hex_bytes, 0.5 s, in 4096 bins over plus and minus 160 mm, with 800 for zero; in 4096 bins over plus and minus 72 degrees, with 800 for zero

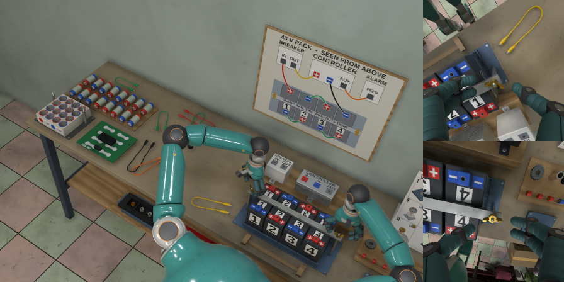R 547 1438 908, 0 100 0, 96 0 -29, 58, tips 0 -39 139, 12 36 138, -12 36 138. L 231 1439 1110, -1 100 -1, -43 0 90, 58, tips 0 39 139, 12 -35 138, -12 -36 137. Base. Camera 1603, 4 73 68, 100 -5 0

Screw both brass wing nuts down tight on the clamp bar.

8088148F480480B6EEC888008647CA80075080080075D7FF8027FB8EA7FE7EF6F5C9480079E7C88008B07F38008AB7FF800800800
